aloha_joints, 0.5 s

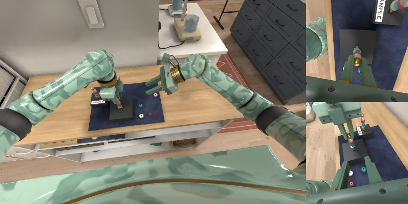R joints 35 32 -44 101 -117 71 -68, 436 -36 179, 8 82 -57, 100 -8 2, 34. L joints 52 25 -62 99 100 -127 6, 429 113 132, 0 0 -100, 99 -17 0, 14. Torso joints 450. Base. Camera 100 -9 621, 51 -7 -86, -13 -99 0
[0.913, 0.440, -1.091, 1.726, 1.737, -2.208, 0.106, 0.13, 0.612, 0.563, -0.774, 1.769, -2.036, 1.238, -1.181, 0.31, 0.450, 0.000, 0.000, 0.000]

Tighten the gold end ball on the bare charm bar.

[0.861, 0.411, -1.015, 1.732, 1.745, -2.303, -0.921, 0.00, 0.614, 0.564, -0.774, 1.774, -2.037, 1.240, -1.177, 0.31, 0.448, 0.000, 0.000, 0.000]
